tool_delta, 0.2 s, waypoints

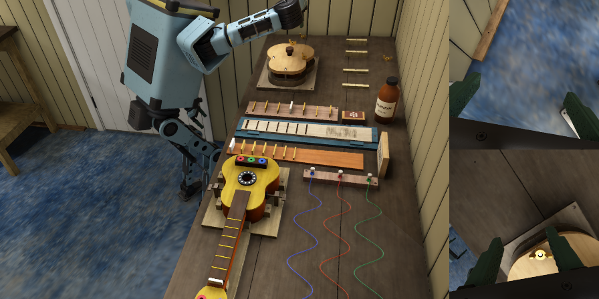R 264 769 1734, 11 98 15, 81 0 -59, 57. L -291 1463 1939, 52 85 -5, -12 1 -99, 110. Base. Camera 1825, -7 66 74, 99 10 0

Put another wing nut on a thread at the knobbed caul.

R550484517500509500500 L500501500499501499500 B500500500
